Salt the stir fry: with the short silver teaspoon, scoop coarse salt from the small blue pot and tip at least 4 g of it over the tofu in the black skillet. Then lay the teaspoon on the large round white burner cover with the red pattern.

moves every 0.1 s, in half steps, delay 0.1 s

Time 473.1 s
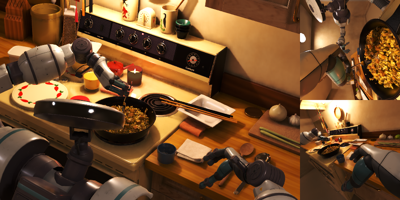C532 R566762568432570523523490597098t521499653i530617655m506617655e596744418 L497753675587549505486515598000t525451633i527431636m509446588e353751652

hold
hold
hold
hold
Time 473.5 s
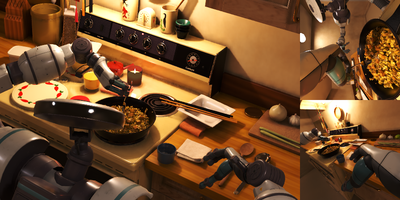C532 R566762568432570523523490597098t521499653i530617655m506617655e596744418 L497753675587549505486515598000t525451633i527431636m509446588e353751652

hold
hold
hold
hold
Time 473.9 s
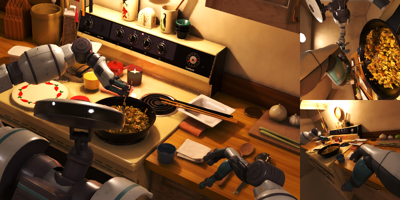C532 R566762568432570523523490597098t521499653i530617655m506617655e596744418 L497753675587549505486515598000t525451633i527431636m509446588e353751652

hold
hold
hold
hold
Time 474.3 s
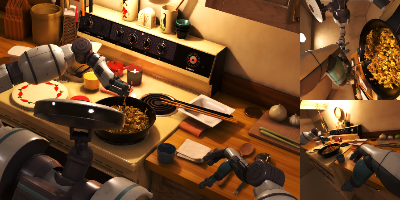C532 R566762568432570523523490597098t521499653i530617655m506617655e596744418 L497753675587549505486515598000t525451633i527431636m509446588e353751652

hold
hold
hold
hold
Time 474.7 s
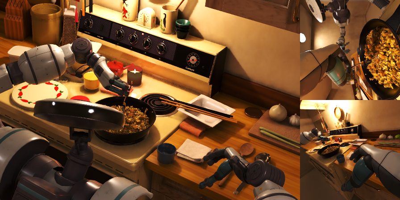C532 R566762568432570523523490597098t521499653i530617655m506617655e596744418 L497753675587549505486515598000t525451633i527431636m509446588e353751652

hold
hold
hold
hold
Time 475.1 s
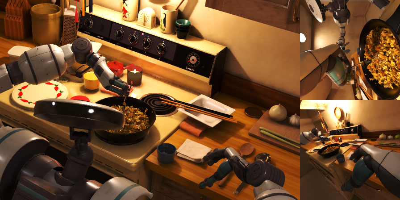C532 R566762568432570523523490597098t521499653i530617655m506617655e596744418 L497753675587549505486515598000t525451633i527431636m509446588e353751652

hold
hold
hold
hold
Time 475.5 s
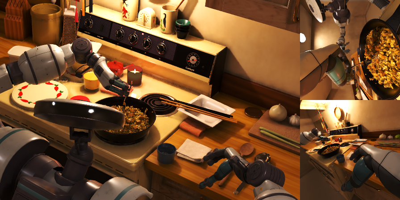C532 R566762568432570523523490597098t521499653i530617655m506617655e596744418 L497753675587549505486515598000t525451633i527431636m509446588e353751652

hold
hold
hold
hold
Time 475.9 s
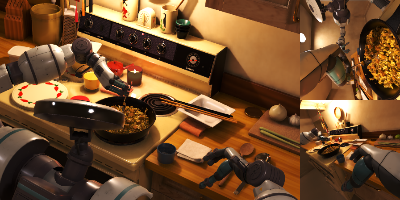C532 R566762568432570523523490597098t521499653i530617655m506617655e596744418 L497753675587549505486515598000t525451633i527431636m509446588e353751652

hold
hold
L500500498
L508498492500504502500e509492506
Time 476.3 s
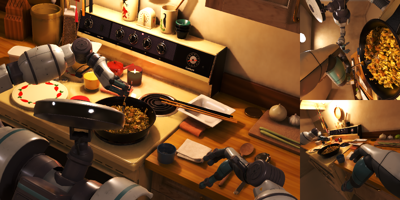C532 R566762569432570523523490597098t521499653i530617655m506617655e596744418 L497753675587549505486515598000t525451633i527431636m509446588e353751652

L518494484499512504500e527488516
L535490471500522510500e558494532
L548486460498530516500e587504542
L554486451498534518500
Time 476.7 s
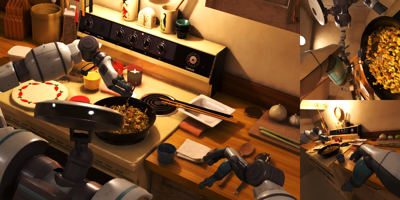C532 R566762569433570523523490597098t521499653i530617655m506617655e596745418 L503751669583555492500515599000t525451633i527431636m509446588e363750658

L555486449498534518500e608504541
L553488446498536518500e611508535
L554490444498536516500e610502529
L554496442500536516500e609488525
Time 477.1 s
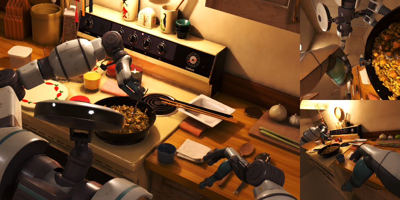C532 R566762569432570523523490597098t521499653i530617655m506617655e596745418 L514749657571564471523518596000t525451633i527431636m509446588e386751665

L552502440505536515500e607482518
L551504438507536516500e606482514
Re500496500 L547502437505536515500e605480507
L545510436505536515500e604482503
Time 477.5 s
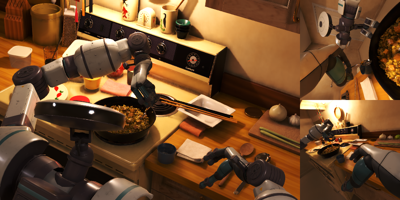C532 R566762568432570523523490597098t521499653i530617655m506617655e596745418 L523750644554572457545519587000t525451633i527431636m509446588e408747668

L547504437507536514500e603480497
L545510436507536516500e610484492
L545506436505536515500e605482487
L543508436505536513500e604484483
